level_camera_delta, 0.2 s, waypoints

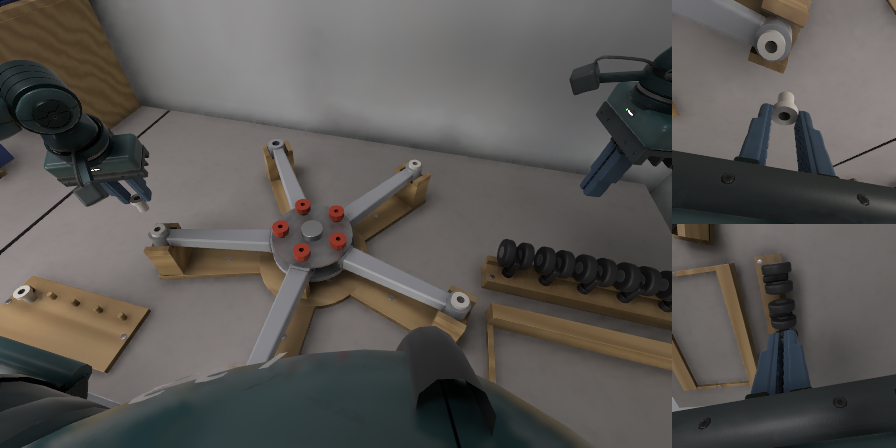R 361 296 329, -2 100 -2, 17 2 99, 3. L -344 373 390, -6 96 27, -98 -1 -20, 23. Base. Head 15 49. Camera 531, 0 76 66, 100 0 0

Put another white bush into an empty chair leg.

R500499500500500500504 L576500584501514499489 B500500500
